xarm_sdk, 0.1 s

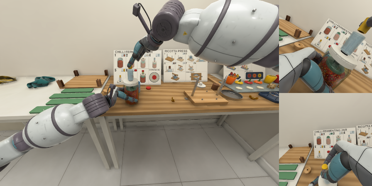R 740 190 253, -6 61 -79, 99 10 0, 6, tips 22 40 153, 24 77 155, 9 55 79. L 738 201 46, 61 -64 -47, -72 -69 0, 89, tips 21 0 155, 29 -109 155, 6 -110 155. Camera 267 22 380, 82 21 -53, 25 -97 0
right.set_servo_cartesian([740.3, 189.7, 253.1, -180.0, -38.1, 95.9])
right.set_gripper_position(41)
right.move_thumb(21.6, 39.9, 153.0)
right.move_index(23.6, 76.7, 154.6)
right.move_middle(8.7, 55.5, 79.1)
left.set_servo_cartesian([737.6, 200.5, 46.2, -180.0, -61.9, -46.4])
left.set_gripper_position(638)
left.move_thumb(21.3, 0.0, 155.0)
left.move_index(29.3, -109.2, 155.1)
left.move_middle(5.6, -110.1, 154.7)

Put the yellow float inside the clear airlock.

right.set_servo_cartesian([738.9, 189.4, 245.6, -180.0, -38.1, 95.9])
right.set_gripper_position(0)
right.move_thumb(22.6, 49.0, 150.6)
right.move_index(25.4, 68.8, 152.0)
right.move_middle(8.7, 55.5, 79.0)
left.set_servo_cartesian([737.8, 200.4, 45.8, -180.2, -62.0, -46.3])
left.set_gripper_position(533)
left.move_thumb(22.0, -31.0, 156.0)
left.move_index(28.3, -86.5, 153.5)
left.move_middle(6.2, -99.1, 153.8)
